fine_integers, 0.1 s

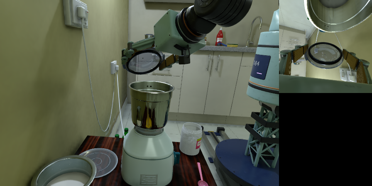R 725 267 393, 50 -71 -49, 86 48 17, 151. Camera 701 918 474, 5 -95 -29, -100 -7 4
72539,26679,39308,11589,17748,-4580,15128

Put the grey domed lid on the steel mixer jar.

72081,28724,40008,9931,16735,-5083,13586
